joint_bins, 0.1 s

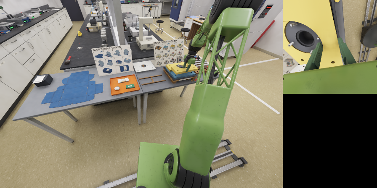R joints 12 41 93 0 47 57, 892 -175 136, 0 0 -100, -93 -36 0, 46. Torso joints 586. Base. Head 5 49. Camera 18 202 704, 66 6 -75, 9 -100 0

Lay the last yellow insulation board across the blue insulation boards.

129 128 133 133 119 127 89 128 128 128 128 128 128
